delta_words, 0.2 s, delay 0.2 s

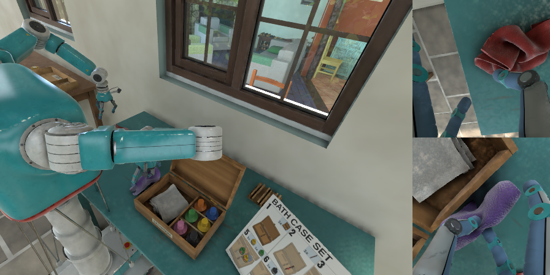R -194 691 600, -7 100 5, -81 -8 58, 7, tips 0 -10 124, 73 0 123, 0 11 124, -73 0 123. L -518 657 1030, -1 100 0, 100 1 -2, 45, tips 0 29 123, 95 0 110, 0 -29 123, -96 0 108. Base. Camera 811, 6 61 79, 100 -10 0

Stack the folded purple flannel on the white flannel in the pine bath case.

R right 30 up 2 near 23 tipnear 1 cw 1 tipright 2 close 7t500506497m500494497r500500500 L right 0 close 1t500500500i502500498m500500500r501500500 B500500500
